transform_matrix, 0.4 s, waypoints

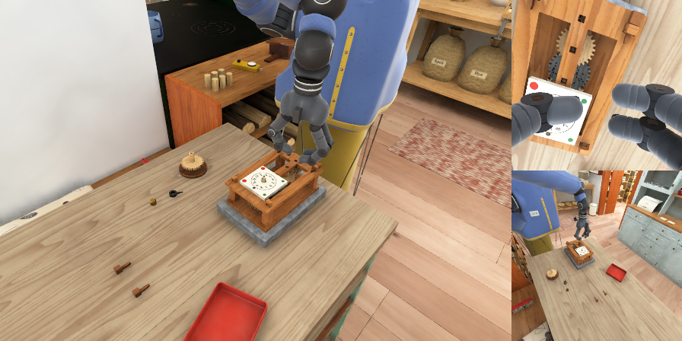R 592 86 186, 2 0 -100, -1 100 0, 23, tips 0 -23 159, 15 22 160, -15 22 160. Base. Camera 1211 290 687, -67 -34 -65, -48 87 4
matrix: -1.000 -0.012 0.017 0.592 -0.012 1.000 -0.002 0.086 -0.017 -0.002 -1.000 0.186; gripper: 0.023; thumb: 0.000 -0.023 0.159; index: 0.015 0.022 0.160; middle: -0.015 0.022 0.160
base: 0.000 0.000 0.000

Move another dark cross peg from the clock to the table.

matrix: -0.991 -0.132 0.000 0.513 -0.132 0.991 -0.002 0.122 0.000 -0.002 -1.000 0.175; thumb: 0.000 -0.024 0.159; index: 0.015 0.022 0.161; middle: -0.015 0.021 0.160
